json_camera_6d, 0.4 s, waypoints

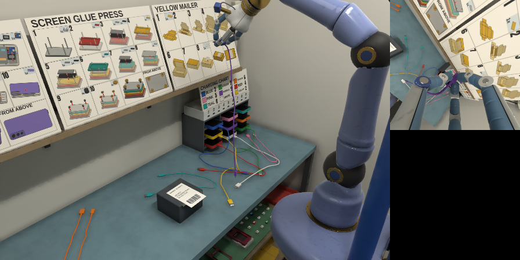R 80 -298 1071, -53 43 73, 30 -71 63, 11, tips 0 -14 146, 11 6 144, -12 7 146. Base. Camera 759, 0 -89 -45
{"arm": {"position": [0.080, -0.298, 1.071], "rotation": [-0.794, -0.555, -0.250, 0.299, -0.713, 0.634], "gripper": 0.011, "thumb": [0.000, -0.014, 0.146], "index": [0.011, 0.006, 0.144], "middle": [-0.012, 0.007, 0.146]}, "base": [0.000, 0.000, 0.000]}

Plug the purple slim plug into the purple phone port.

{"arm": {"position": [0.080, -0.298, 1.071], "rotation": [-0.794, -0.555, -0.249, 0.299, -0.713, 0.634], "gripper": 0.000, "thumb": [0.000, -0.009, 0.144], "index": [0.011, 0.007, 0.144], "middle": [-0.007, 0.000, 0.143]}, "base": [0.000, 0.000, 0.000]}
